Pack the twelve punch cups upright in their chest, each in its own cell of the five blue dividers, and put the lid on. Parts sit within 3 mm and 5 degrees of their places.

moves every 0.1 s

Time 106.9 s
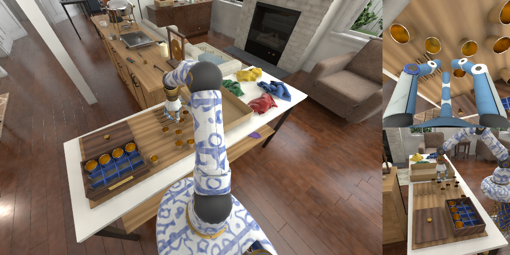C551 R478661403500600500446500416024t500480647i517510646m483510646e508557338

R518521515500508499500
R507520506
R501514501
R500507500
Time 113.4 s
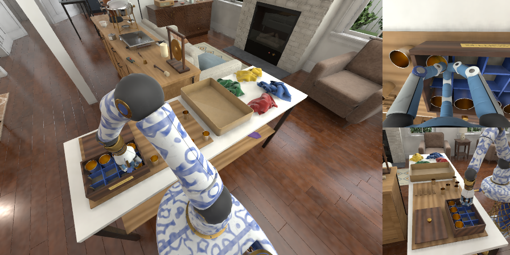C551 R429672333509600501400509497000t500491647i506505645m495506645e473549311

Rt500499500i501501500m499500500
Rt500499499i501501499m499500499
R500499500t500498499i502501499m498501499
R500493500t500494499i505502500m495502500
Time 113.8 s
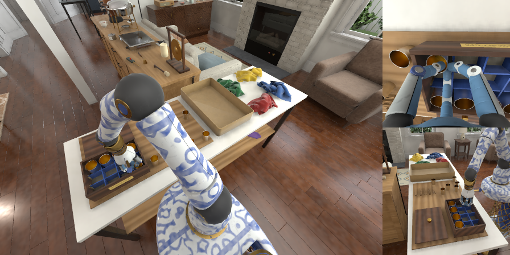C551 R429672333509600501400509497005t500489646i508507645m493507645e474549311

R501486501t500490500i508503501m491503501
R506478504t500493501i507502502
R513474509500500501500m494502501
R526482517
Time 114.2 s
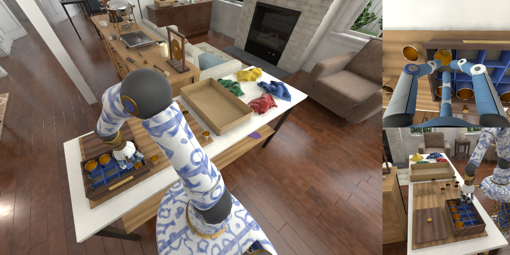C551 R432663335508600502400508497021t500480647i516509646m484510646e480545308

R537493525499500501500i501501501
R541499529499500502500i501501500
R542500529500500502500
R542500529500500502500
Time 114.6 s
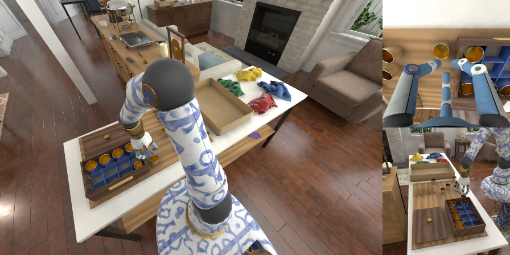C551 R449661346505600501400505497023t500480647i517510646m483510646e490541310

R542500528500500502500
R542499529500500502500
R541500528
R538505526500500501500
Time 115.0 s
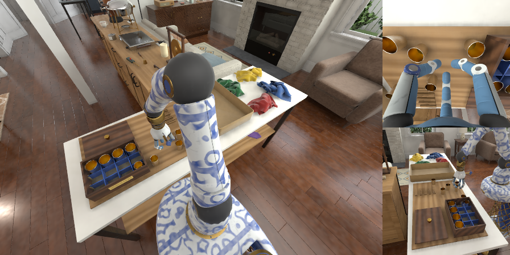C551 R467662359502600500400502497024t500480647i517510646m483510646e499540313

R534509524500500501500
R522513515500500501500
R510516507
R503512502
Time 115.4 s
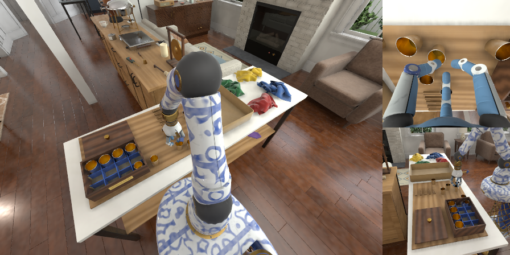C551 R477667366500600499400500496024t500480647i517510646m483510646e503543319

R501506501
R500502500
hold
hold
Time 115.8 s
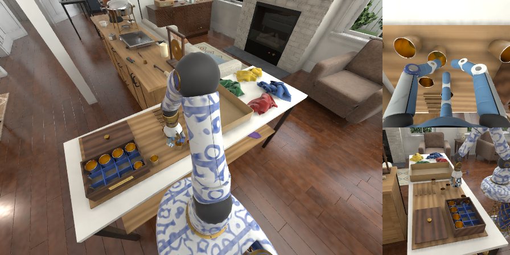C551 R478669366500600500400500497024t500480647i517510646m483510646e502543320

hold
hold
R500503500t500506499i496498500m503498500
R500506501
R500510501t500506499i496498500m504498500
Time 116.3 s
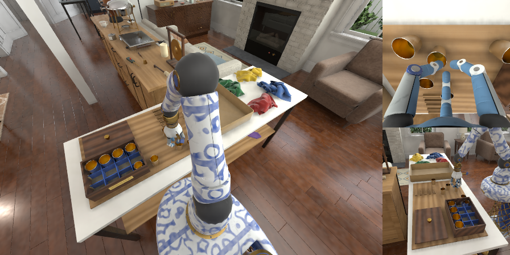C551 R478671366500600500400500497016t500485646i514509646m485509646e502544321

R500512500t500504500i496497500m504498500
R500508500t500504500i496497500m504498500
R500504500t500504500i496497500m504497500
R500502500t500504500i496498500m504497500
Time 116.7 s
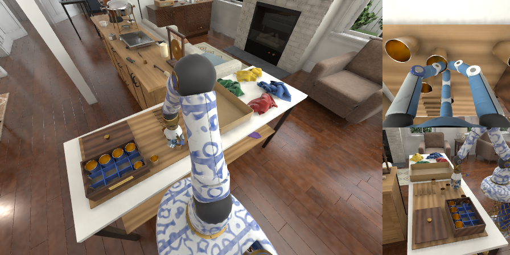C551 R477674366500600500400500497006t500490646i510506647m490506647e501546324

Rt500500501i496498500m504497500
Rt500499500i501500500m502499500
Rt500507496i492495495m508495495
Rt500515491i484490488m516491488
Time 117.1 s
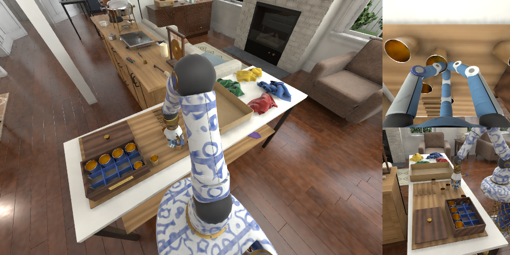C551 R477674366500600500400500497001t500491646i507505646m493505646e501546324

R501498500t500520488i478487483m521487483
R500492500i480487485m519488485
R499484499500501500500i481487486
R494473496i482487486
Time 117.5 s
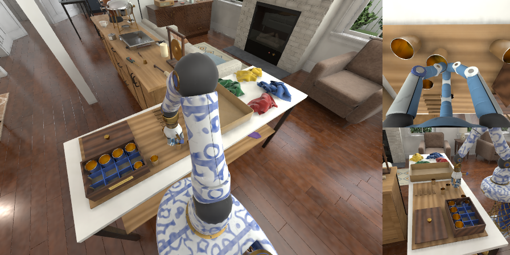C551 R477669366500600500400500497000t500492645i505504645m494504645e502544321

R487464492500502499500
R477463485500504499500
R468470479499506499500
R462478476499507498500
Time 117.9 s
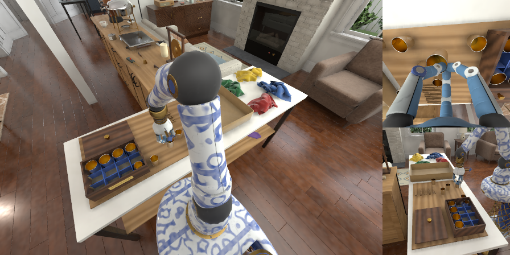C551 R466655359502600500400502505000t500492645i505504645m494504645e501538310

R459485474499507498500
R457491472499508498500
R457496472499508498500i483486486m518487486
R457498472499508498500
